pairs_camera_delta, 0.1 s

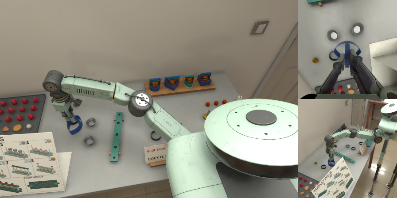R -387 89 993, -1 65 76, -15 75 -65, 12. Base. Camera 969, 1 -65 -76

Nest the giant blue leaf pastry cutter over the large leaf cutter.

position x=+35 y=-36 z=-12 rotation rx=+0.0 ry=-1.0 rz=-1.1 grip=-3 | base forward=+0 left=+0 turn_left=+0.0
